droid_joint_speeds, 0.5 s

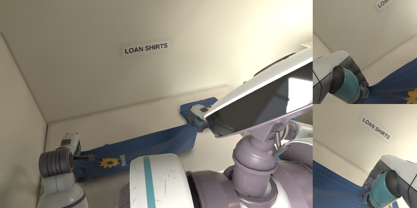R joints 66 49 -67 140 17 -84 69, 555 -66 271, 31 7 -95, 93 19 31, 0, tips 20 51 151, 25 71 154, 5 70 153. L joints 1 24 42 142 38 -85 4, 442 494 273, 30 6 -95, -93 -18 -31, 0, tips 20 -53 151, 25 -72 154, 5 -67 153. Torso joints 538. Base. Camera -130 212 959, 78 -10 -62, -13 -99 -1

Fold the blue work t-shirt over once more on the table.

[0.00, 0.00, 0.00, 0.00, 0.00, 0.00, 0.00, 1.00, 0.000, 0.000, 0.000, 0.000, 0.000, 0.000, 0.000, 0.000, 0.000, 0.00, 0.00, 0.00, 0.00, 0.00, 0.00, 0.00, 1.00, 0.000, 0.000, 0.000, 0.000, 0.000, 0.000, 0.000, 0.000, 0.000, 0.000, 0.000, 0.000, 0.000]
